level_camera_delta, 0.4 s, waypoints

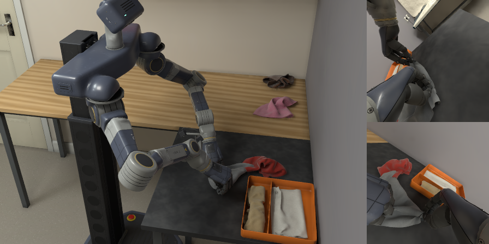R 134 1068 1217, 8 98 16, 99 -5 -15, 0, tips 15 40 123, 21 54 126, 3 52 124, -13 47 122, -28 49 109. L 101 1115 1344, 15 99 -3, -9 4 99, 0, tips 15 -48 120, 21 -55 124, 4 -54 124, -13 -54 121, -28 -56 109. Base. Camera 1129, -1 54 84, 100 1 0

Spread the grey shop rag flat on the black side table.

R497487502498496500500t503516493i499488495m501497498r500501500l500500500 L502471504501498505500t502493497i500508497m500502500r500502500l500501500 B500500500
